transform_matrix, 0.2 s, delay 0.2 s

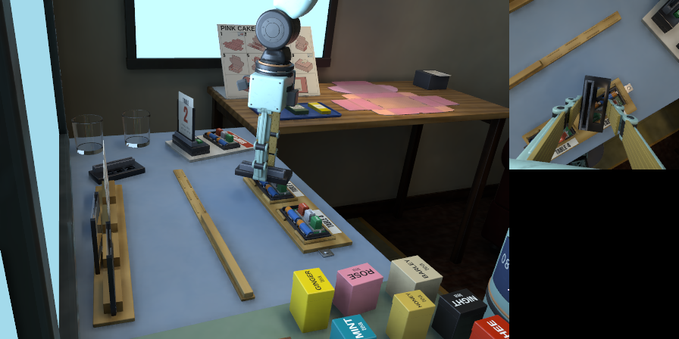R 666 -278 951, 1 -2 -100, -35 -94 1, 62. Base. Camera 771 754 1402, -7 -91 -41, -100 5 7
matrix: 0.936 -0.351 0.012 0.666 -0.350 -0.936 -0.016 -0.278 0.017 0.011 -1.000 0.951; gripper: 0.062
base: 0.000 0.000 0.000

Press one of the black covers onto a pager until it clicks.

matrix: 0.620 -0.785 0.000 0.613 -0.785 -0.620 -0.004 -0.181 0.003 0.002 -1.000 0.947; gripper: 0.057
